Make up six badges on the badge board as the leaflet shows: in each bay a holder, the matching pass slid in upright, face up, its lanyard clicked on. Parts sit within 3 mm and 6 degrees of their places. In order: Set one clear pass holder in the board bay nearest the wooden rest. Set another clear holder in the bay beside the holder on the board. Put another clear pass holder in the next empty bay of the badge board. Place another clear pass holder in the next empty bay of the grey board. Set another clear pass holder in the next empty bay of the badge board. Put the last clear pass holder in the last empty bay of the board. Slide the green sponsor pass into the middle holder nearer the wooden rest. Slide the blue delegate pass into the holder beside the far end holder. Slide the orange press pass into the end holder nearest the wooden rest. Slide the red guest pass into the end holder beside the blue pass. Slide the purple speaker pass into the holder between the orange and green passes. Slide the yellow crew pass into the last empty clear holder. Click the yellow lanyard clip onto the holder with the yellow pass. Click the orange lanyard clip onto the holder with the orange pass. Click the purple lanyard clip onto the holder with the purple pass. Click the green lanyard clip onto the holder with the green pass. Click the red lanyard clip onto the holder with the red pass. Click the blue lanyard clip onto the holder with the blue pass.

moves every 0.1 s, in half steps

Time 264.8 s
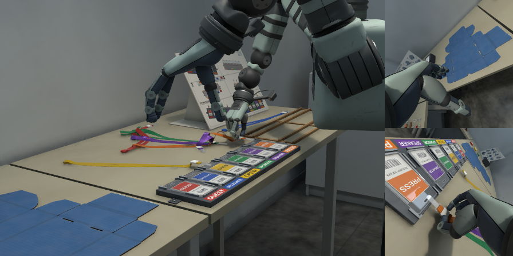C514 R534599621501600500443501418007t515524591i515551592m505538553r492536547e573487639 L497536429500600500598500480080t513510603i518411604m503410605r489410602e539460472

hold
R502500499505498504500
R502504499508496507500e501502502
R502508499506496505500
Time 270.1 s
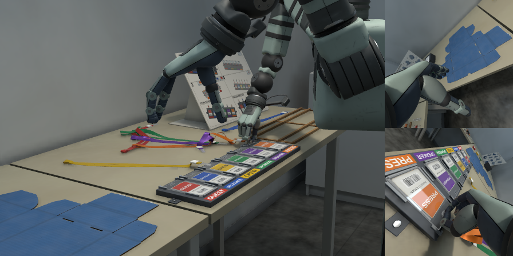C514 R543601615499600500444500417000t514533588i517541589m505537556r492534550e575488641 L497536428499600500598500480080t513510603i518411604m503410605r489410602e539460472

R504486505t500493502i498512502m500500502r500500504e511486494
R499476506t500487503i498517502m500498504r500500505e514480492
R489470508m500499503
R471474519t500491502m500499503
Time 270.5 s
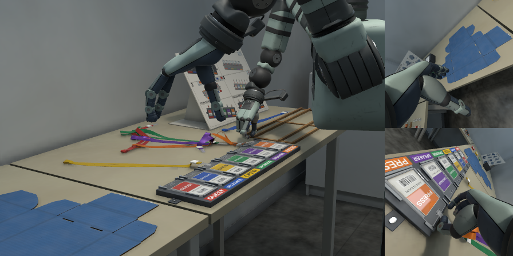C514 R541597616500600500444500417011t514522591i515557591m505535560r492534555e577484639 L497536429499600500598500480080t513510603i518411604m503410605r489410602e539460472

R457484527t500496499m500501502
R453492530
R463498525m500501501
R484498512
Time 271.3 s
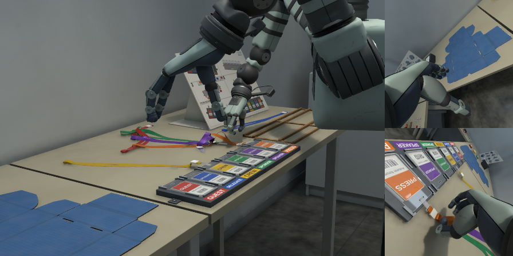C514 R533595622500600500445500417015t514520590i514558592m505537562r492534555e574485638 L497536429499600500598500480080t513510603i518411604m503410605r489410602e539460472

R504516495487492480500
R505520496487492475500
R505520496487492475500
R505520496484492475500
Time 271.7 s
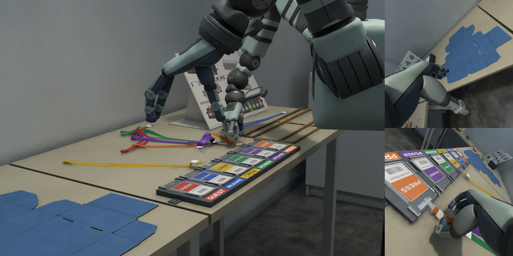C514 R534600621519598490450501413015t514520590i514558592m505537562r492534555e568490639 L497536429500600500598500480080t513510603i518411604m503410605r489410602e539460472

R505520496485492476500
R506518498491494484500
R503516498
R502512499
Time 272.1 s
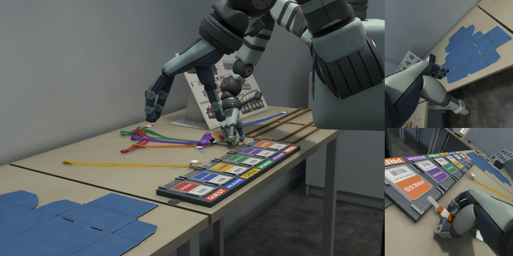C514 R535603620529595485453500412015t514520590i514558592m505537562r492534555e563497640 L497536429500600500598500480080t513510603i518411604m503410605r489410602e539460472

R502508499
R502504499
hold
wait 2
Rt500503500i500497500
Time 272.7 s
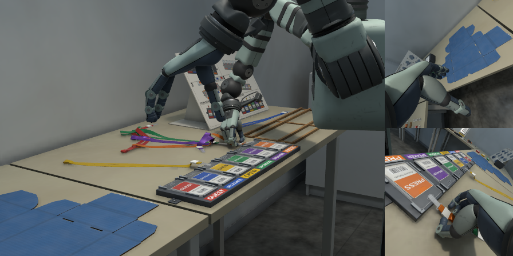C514 R535604620528595485453500412015t514520590i514558592m505537562r492534555e562498641 L497536429499600500598500480080t513510603i518411604m503410605r489410602e539460472

Rt500504500i500495500
hold
Rt500503500i500495500
Rt500502500i500495500
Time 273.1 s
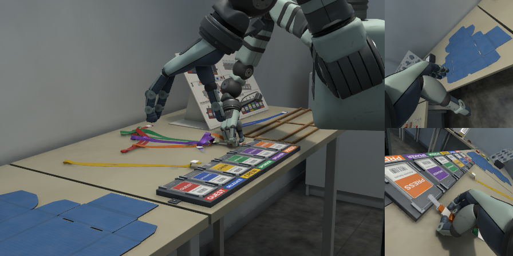C514 R535604620528595485453500412008t514524590i515553592m505537562r492534555e562498641 L497536429500600500598500480080t513510603i518411604m503410605r489410602e539460472

Rt500502500i501495500
Rt500499500i500499499
Rt500502499i501497498m500500499r500500499
Rm500500497r500500498
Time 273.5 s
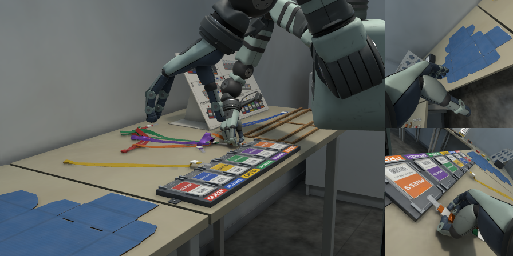C514 R535604620528595486453500412008t514524590i515552591m505537562r492534555e562498641 L497536429500600500598500480080t513510603i518411604m503410605r489410602e539460472

Rt501504499i501496499
Rm500500497r500500497
Rt500503499i500495498m500500497
hold
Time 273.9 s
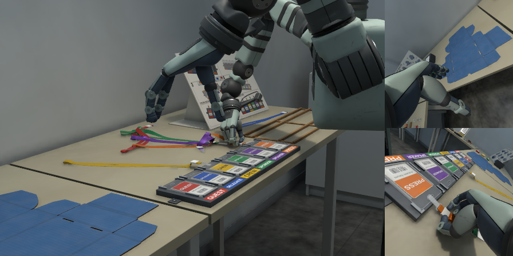C514 R535604620528595486453500412007t515524590i515552592m505537558r492534552e562498641 L497536429500600500598500480080t513510603i518411604m503410605r489410602e539460472

R502498499500508500500r500501498
R502496499500520500500t500504498m500500499
R500496497500530500500t500506498i501493497m500501498r500501498
R500496497500536500500
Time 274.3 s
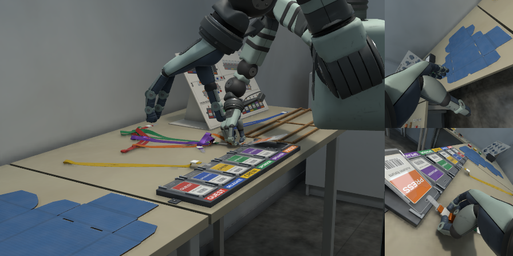C514 R534604620526595481440501420007t514524591i515552592m505537556r492535550e566497642 L497536429500600500598500480080t513510603i518411604m503410605r489410602e539460472

R500496497501538502500t501507497i501492497m500500498r500501498
R500496497501536502500m500500498
R500492497502522503500
R502490499507502510500m500501498r500501498
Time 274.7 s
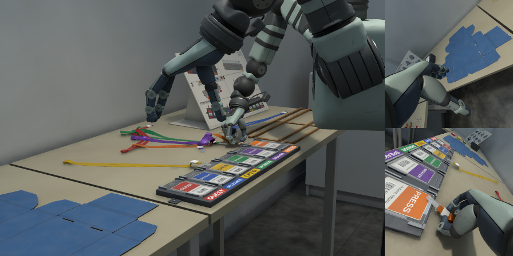C514 R534603620520595478425500434007t514524591i515551592m505537554r492536548e573496644 L497536429499600500598500480080t513510603i518411604m503410605r489410602e539460472

R502488499514488515500
R502488499515482516500e503478490
R503488500515482516500
R504488499515482516500
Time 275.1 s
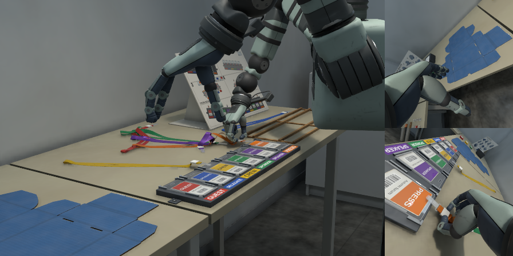C514 R534601620510599490433499425008t514524591i515551592m505538553r492536547e574492643 L497536429500600500598500480080t513510603i518411604m503410605r489410602e539460472

R503488498516482515500
R502490499516482515500
R503492500511486512500
hold
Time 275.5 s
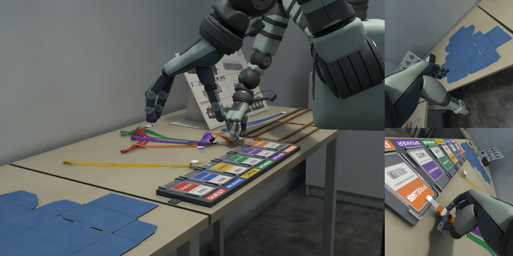C514 R534599621501600500442501418008t514524591i515551592m505538553r492536547e574488640 L497536429500600500598500480080t513510603i518411604m503410605r489410602e539460472

R502498499501498502500
hold
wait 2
R498500501501500502500
R500504503502500503500
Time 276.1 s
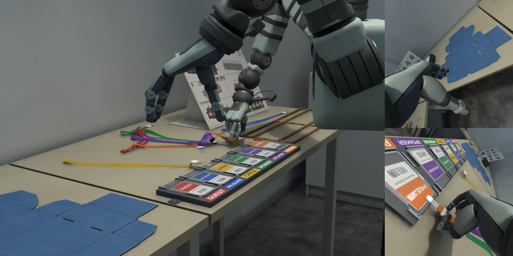C514 R534599621500600501443501418008t514524591i515551592m505538553r492536547e574488640 L497536429500600500598500480080t513510603i518411604m503410605r489410602e539460472

R500508503
R502510499
R502506499
R502502499
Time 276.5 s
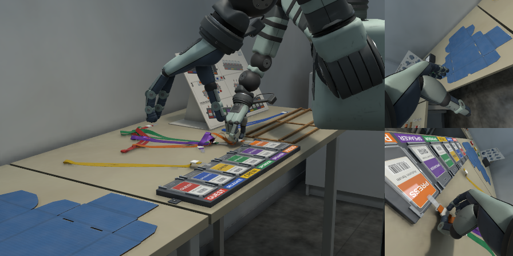C514 R533601621500600501443501418008t514524591i515551593m505538553r492536547e573489641 L497536429499600500598500480080t513510603i518411604m503410605r489410602e539460472

hold
hold
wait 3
R502498499502502503500
R502494499507504510500
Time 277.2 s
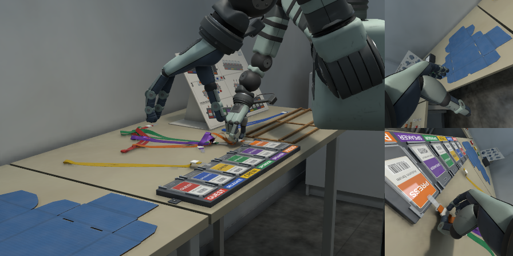C514 R533601621498600502442501419008t514524591i515551593m505538553r492536547e573489641 L497536429500600500598500480080t513510603i518411604m503410605r489410602e539460472

R502492496512506516500
R502498496510506513500
R502504499
hold
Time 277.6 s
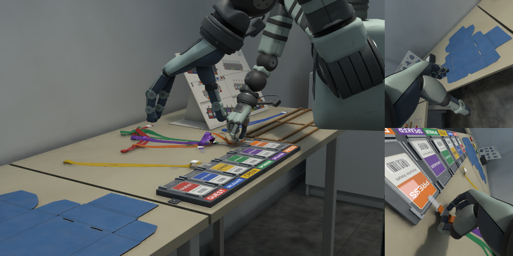C514 R533601621492599507439501421008t514524591i515551593m505538553r492536547e576488641 L497536429499600500598500480080t513510603i518411604m503410605r489410602e539460472

hold
hold
hold
R503496498507504510500
R503492498512508516500
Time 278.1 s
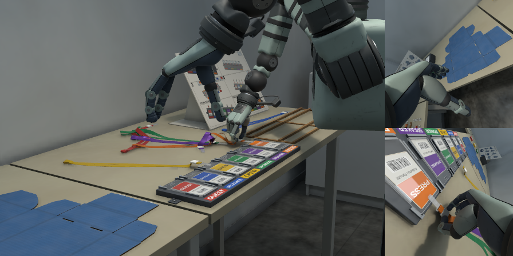C514 R533601621489599509439501421008t514524591i515551593m505538553r492536547e576488641 L497536429500600500598500480080t513510603i518411604m503410605r489410602e539460472

R502496496510506513500
R500504497
hold
hold
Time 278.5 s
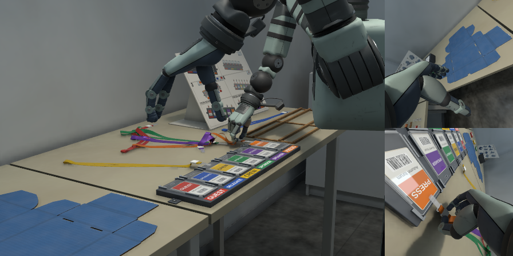C514 R533601621484598514437501423008t513524591i515551593m505538553r492536547e578489642 L497536429499600500598500480080t513510603i518411604m503410605r489410602e539460472

R502500499
hold
hold
R502496499504504505500
R503492498510508513500
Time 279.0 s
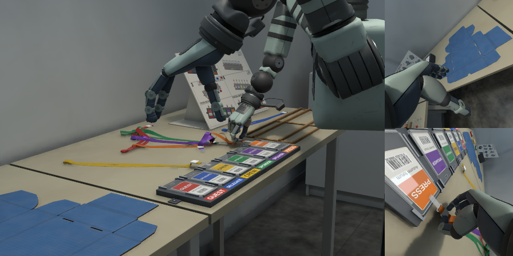C514 R533600621482597516435501424008t513524591i515551593m505538553r492536547e578489642 L497536429500600500598500480080t513510603i518411604m503410605r489410602e539460472

R503494498511508514500
R502502499
R502506499
hold
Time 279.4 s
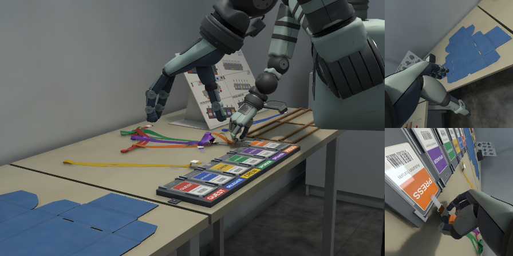C514 R534601621478596520433500425008t513524591i515551593m505538553r492536547e581490643 L497536429499600500598500480080t513510603i518411604m503410605r489410602e539460472

R500500497t504507497
hold
hold
Rt502505498i501494497
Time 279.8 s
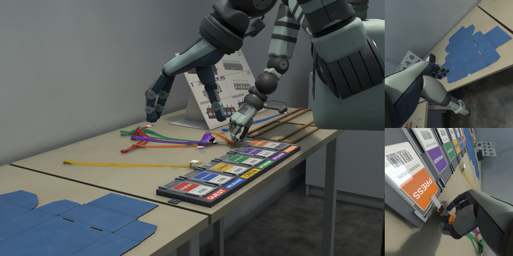C514 R533601621478596520434500425008t513524591i515551593m505538553r492536547e580490643 L497536429500600500598500480080t513510603i518411604m503410605r489410602e539460472

Rt500502499i500498499
Rt500499500i500501500
hold
Rt499498500i500502500
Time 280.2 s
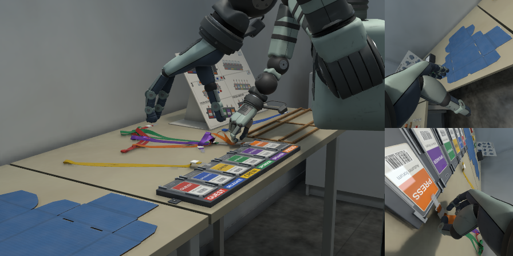C514 R533601621478596520433500425009t513523591i515552593m505538553r492536547e580490643 L497536429500600500598500480080t513510603i518411604m503410605r489410602e539460472

Rt500497500i500505500m500499503r500499503
Rt500494500i499508499m500500505r500499504
Rt500496500m500500505r500499504
Ri499504499m500500505r500499505
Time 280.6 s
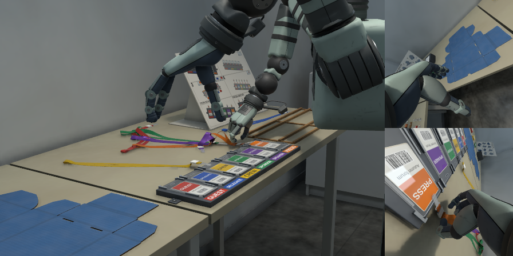C514 R533601621478596520433500425018t513518591i514559592m505538557r492535551e580490643 L497536429499600500598500480080t513510603i518411604m503410605r489410602e539460472

Rt501501500m500499504r500499504
Rm500499504r500499504
R503494500
R504490502
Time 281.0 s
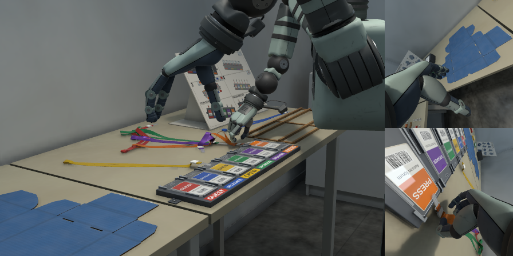C514 R534600621478596520433500425016t514519591i514560592m505537562r492534555e581490643 L497536429500600500598500480080t513510603i518411604m503410605r489410602e539460472

R504482502
R503478500
R502484499e492482489
hold
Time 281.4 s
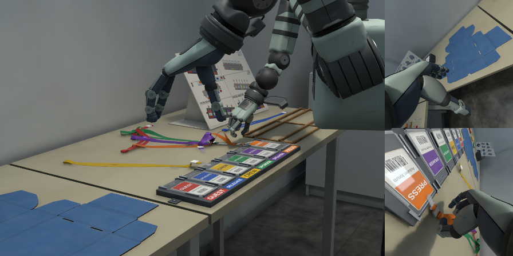C514 R534597621478596520433500425016t514519591i514560592m505537562r492534555e581486641 L497536429499600500598500480080t513510603i518411604m503410605r489410602e539460472

hold
hold
R501492502
R504484502499500498500e487482482
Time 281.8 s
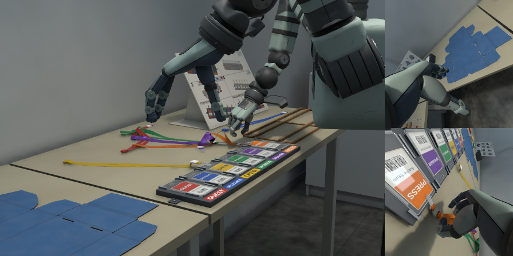C514 R534596622478596520433500425016t514519591i514560592m505537562r492534555e580485640 L497536429500600500598500480080t513510603i518411604m503410605r489410602e539459472

R513486508494496492500e475478476
R524492515487490482500e476484481
R527496520485488479500
R529498523483488477500
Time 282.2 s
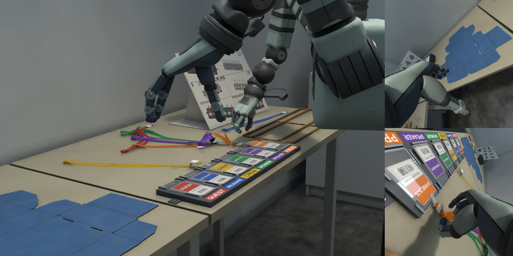C514 R538595624489599510439501421016t514519591i514560592m505537562r492534555e576481636 L497536429500600500598500480080t513510603i518411604m503410605r489410602e539460472

R531498522483488477500
R530496520485488479500
R518496511490492487500
hold
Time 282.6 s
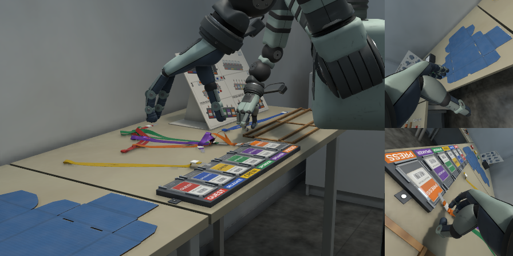C514 R543594628501600501444501417016t514519591i514560592m505537562r492534555e575482636 L497536429500600500598500480080t513510603i518411604m503410605r489410602e539460472

hold
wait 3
R500500497
hold
hold
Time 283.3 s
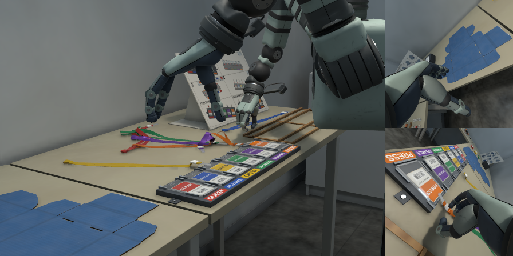C514 R543594627500600501444501417016t514519591i514560592m505537562r492534555e574482636 L497536429500600500598500480080t513510603i518411604m503410605r489410602e539460472

hold
Ri500501502m500500501
Rt500495506i500507508m499501510
Rt500485512i501518513m499511528
Rt500475512i504524510m499535539
Rt501475507i506520505m501546533
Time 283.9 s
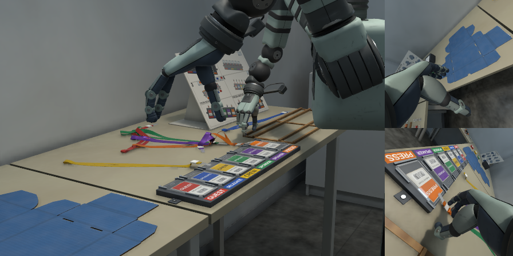C514 R543594627500600501444501417043t514506602i515578604m504546589r492534555e574482636 L497536429500600500598500480080t513510603i518411604m503410605r489410602e539460472

Rt499484501i503509501m501542516
Rt498493499i503504500m501523503
Rm500511499
hold
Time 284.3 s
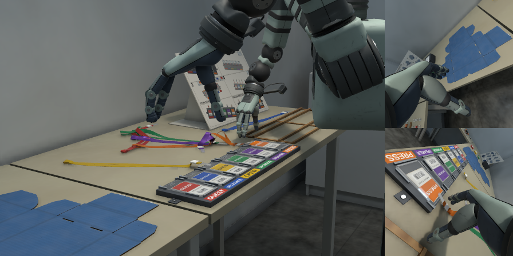C514 R543594627500600501444501417080t513490603i519588605m505587605r492534555e574482636 L497536429500600500598500480080t513510603i518411604m503410605r489410602e539460472

Rt500496499i498501500m498508499
Rt499489495m498516495
Rt499487494m499518494
Rm500516493
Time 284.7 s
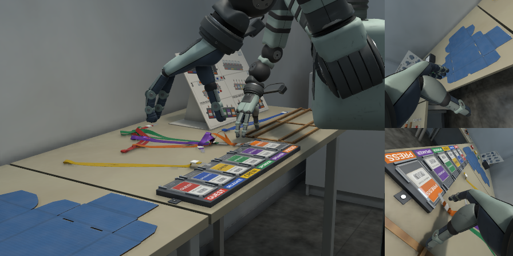C514 R543594627500600501444501417080t512482600i518589604m503602602r492534555e574482636 L497536429500600500598500480080t513510603i518411604m503410605r489410602e539460472

Rm500511495
Rm500508497
Rm500506498
Rm500505498
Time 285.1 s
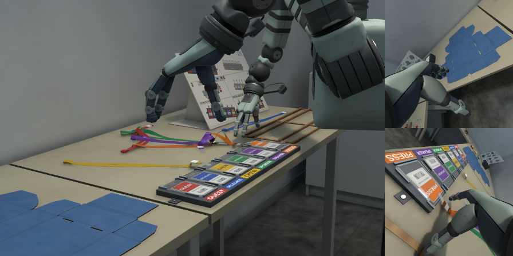C514 R543594627500600501444501417080t511477597i517589604m504616596r492534555e574482636 L497536429500600500598500480080t513510603i518411604m503410605r489410602e539460472

Rm500505498
Rm500504498
Rm500502499
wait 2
R500490500
R504484502
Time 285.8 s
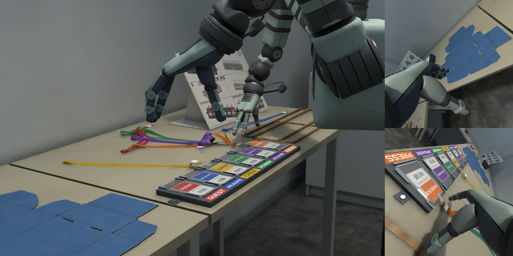C514 R543593628500600501444501417080t511477597i517589604m504620594r492534555e575482636 L497536429500600500598500480080t513510603i518411604m503410605r489410602e539460472

R520494507503500498500
R534510515508500494500
R526526511
R514534505
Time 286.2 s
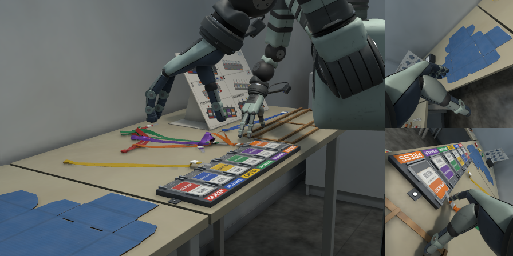C514 R548596630503600504444505417080t511477597i517589604m504620594r492534555e574481636 L497536429499600500598500480080t513510603i518411604m503410605r489410602e539460472

R504524502
hold
hold
hold
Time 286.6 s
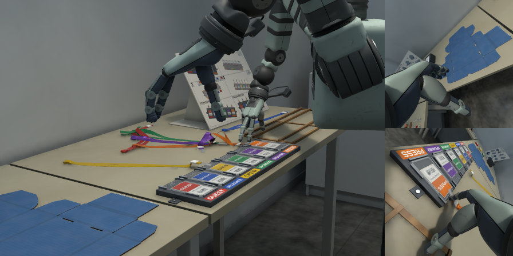C514 R548598630503600504444505417080t511477597i517589604m504620594r492534555e574484638 L497536429500600500598500480080t513510603i518411604m503410605r489410602e539460472

hold
R503498498
R508498497
R516498491
R520500483i501498501
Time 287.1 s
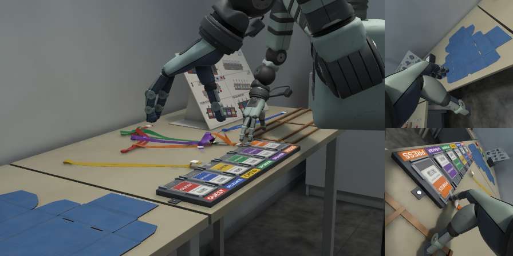C514 R549598630503600504444505417080t511477597i516589604m504620594r492534555e574484637 L497536429500600500598500480080t513510603i518411604m503410605r489410602e539460472

R517502480i503497501
R513502480i503497501
R512504479i503499501
R513504478i503497501
